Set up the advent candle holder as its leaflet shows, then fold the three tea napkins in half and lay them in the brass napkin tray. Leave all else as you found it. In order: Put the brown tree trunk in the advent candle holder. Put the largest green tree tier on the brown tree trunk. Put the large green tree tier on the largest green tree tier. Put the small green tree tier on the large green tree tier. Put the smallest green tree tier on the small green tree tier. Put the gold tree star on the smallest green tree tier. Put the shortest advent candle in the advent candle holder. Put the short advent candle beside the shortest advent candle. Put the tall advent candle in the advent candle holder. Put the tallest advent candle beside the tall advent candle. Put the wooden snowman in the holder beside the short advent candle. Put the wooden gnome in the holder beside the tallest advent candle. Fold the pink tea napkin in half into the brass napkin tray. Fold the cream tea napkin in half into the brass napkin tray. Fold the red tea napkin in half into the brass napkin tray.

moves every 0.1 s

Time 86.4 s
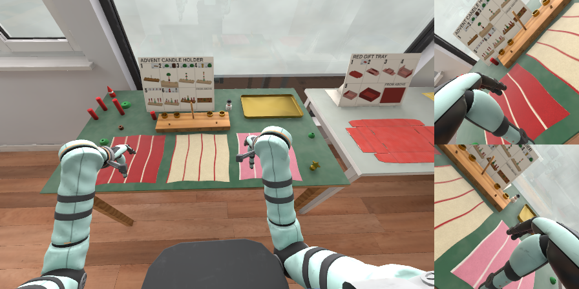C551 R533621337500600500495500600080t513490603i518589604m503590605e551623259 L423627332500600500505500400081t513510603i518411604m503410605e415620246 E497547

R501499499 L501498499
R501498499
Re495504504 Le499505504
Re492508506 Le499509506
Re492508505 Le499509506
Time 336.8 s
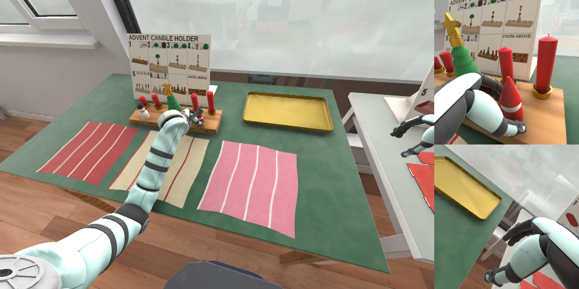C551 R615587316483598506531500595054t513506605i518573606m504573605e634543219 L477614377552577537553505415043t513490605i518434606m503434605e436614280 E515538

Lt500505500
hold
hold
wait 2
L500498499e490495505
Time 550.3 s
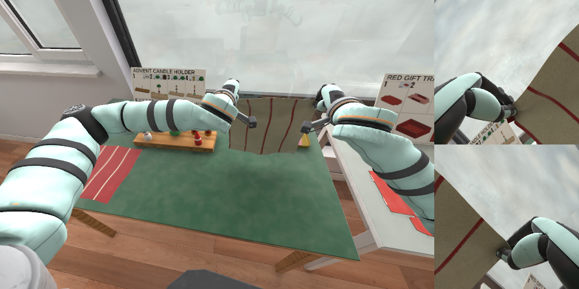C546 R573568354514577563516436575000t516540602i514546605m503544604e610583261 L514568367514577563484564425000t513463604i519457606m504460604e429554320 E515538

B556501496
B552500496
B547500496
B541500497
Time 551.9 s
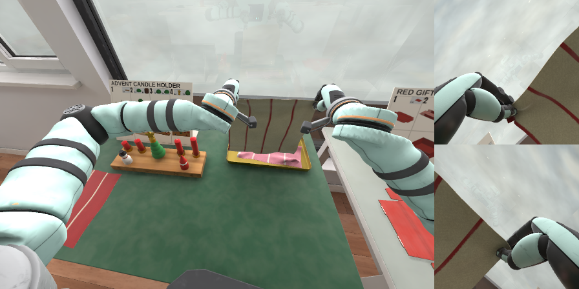C546 R573568354514576563516436575000t516540602i514546605m503544604e610584262 L514568367514577563484564425000t513463604i519457606m504460604e429554320 E515538

hold
hold
hold
hold
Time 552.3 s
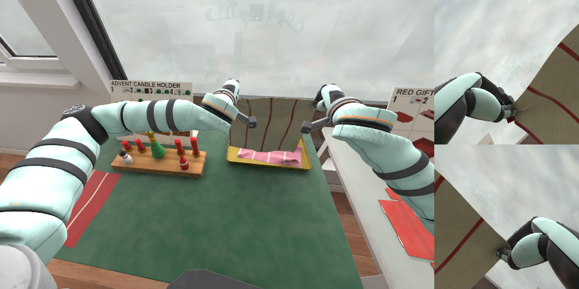C546 R573568354514576563516436575000t516540602i514546605m503544604e610584262 L514568367514577563484564425000t513463604i519457606m504460604e429555320 E515538

hold
hold
hold
hold
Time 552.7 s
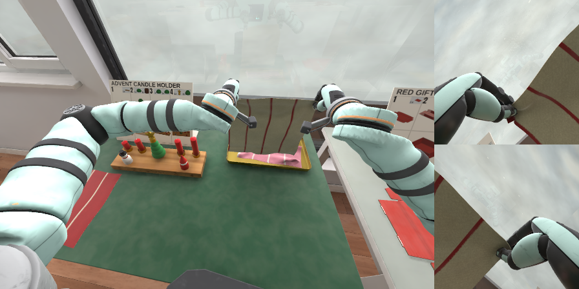C546 R573568354514576563516436575000t516540602i514546605m503544604e610584262 L514568367514577563484564425000t513463604i519457606m504460604e429555321 E515538

hold
hold
hold
hold
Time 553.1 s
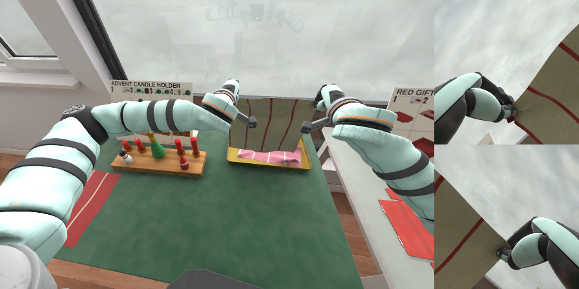C546 R573568354514576563516436575000t516540602i514546605m503544604e610584262 L514568367514577563484564425000t513463604i519457606m504460604e429555321 E515538

hold
hold
hold
hold
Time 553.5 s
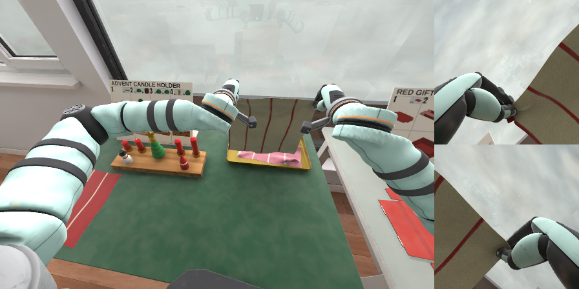C546 R573568354514576563516436575000t516540602i514546605m503544604e610584262 L514568367514577563484564425000t513463604i519457606m504460604e429555321 E515538

hold
hold
hold
hold
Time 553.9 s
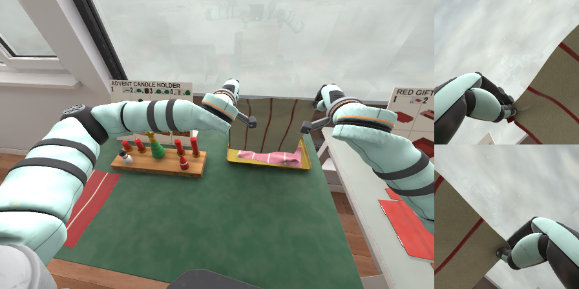C546 R573568354514576563516436575000t516540602i514546605m503544604e610584262 L514568367514577563484564425000t513463604i519457606m504460604e429555321 E515538

hold
hold
hold
hold
